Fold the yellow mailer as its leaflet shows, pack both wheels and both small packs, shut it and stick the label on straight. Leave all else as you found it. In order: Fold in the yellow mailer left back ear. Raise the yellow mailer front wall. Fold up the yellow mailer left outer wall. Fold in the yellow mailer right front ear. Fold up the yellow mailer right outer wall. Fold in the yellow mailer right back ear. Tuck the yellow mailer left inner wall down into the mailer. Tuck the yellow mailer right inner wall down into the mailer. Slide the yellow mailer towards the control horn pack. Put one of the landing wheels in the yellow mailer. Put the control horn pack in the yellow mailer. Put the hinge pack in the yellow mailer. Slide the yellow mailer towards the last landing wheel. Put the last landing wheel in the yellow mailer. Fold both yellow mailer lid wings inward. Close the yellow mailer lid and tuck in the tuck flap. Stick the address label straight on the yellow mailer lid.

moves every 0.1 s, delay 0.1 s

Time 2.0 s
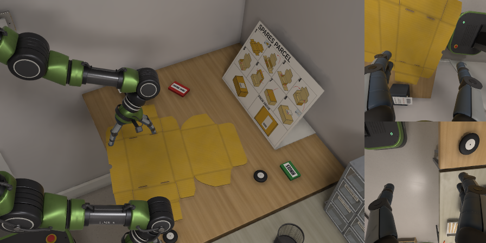C551 R467817376500600500591500541126t500425646i512574647m488574647e403728373 L456795474500600500409500459126t500575645i512426647m488426647e392706475

R511495514503507492500t500502500i500498500m500498500 L502497507497493496500t500497500i500503500m500503500
R523492528505515484500t500511500i500489500m500489500 L507496514495486493500t500489500i500511500m500511500
R533488540508522478500t500512500i500488500m500488500 L511494521493479491500t500488500i500512500m500512500
R535485545510525478500t500511499i500489499m500489499 L514493524492477490500t500489500i500511500m500511500
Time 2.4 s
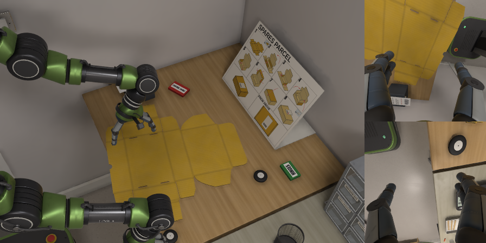C551 R472816381509600503594490533118t500432646i512567647m488567647e402729373 L458795477504600497413502451118t500568646i512433647m488433647e391707477

R534481546512526479500t500510499i500490499m500490499 L515491526491476490500t500489500i500511500m500511500
R533478546514527481500t500511500i500489500m500489500 L515490526491476489500t500489500i500511500m500511500
R529475546516528483500t500512500i500488500m500488500 L515488528491476489500t500489500i500511500m500511500
R526473546517529486500t500505501i500496501m500496501 L514488528491476490500t500498500i500501500m500501500
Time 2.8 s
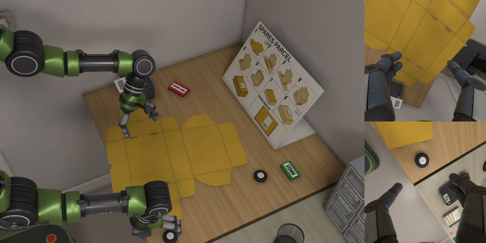C551 R485809397535593509594465499087t500447646i512551647m488551647e399730375 L464792486518598490431505428087t500553646i512448647m488448647e385711484

R522471545519529488500t500516500i500488500m500488500 L513486530491477490500t500487500i500510500m500510500
R520469545520529491500t500502500i500498500m500498500 L512485530491477491500t500499500i500501500m500501500
R516467544521529493500t500514498i500489499m500489499 L511483531490477491500t500487499i500511500m500511500
R513465544522529496500t500496500i500502500m500502500 L510482532490477491500t500501500i500500499m500500499
